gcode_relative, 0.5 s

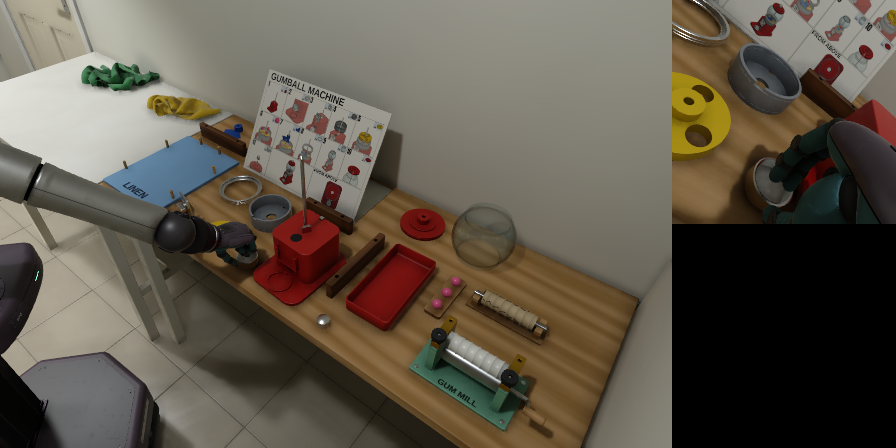R 632 40 38, 10 9 -99, 74 66 14, 20, tips 15 30 124, 24 64 125, 6 65 125, -10 40 66, -22 39 60. Base. Camera 730 -745 823, 12 73 -67, 99 -17 0

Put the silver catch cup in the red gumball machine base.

G91 G1 X-0.4 Y-0.1 Z-16.0 A0.0 B0.0 C0.0 S20.0
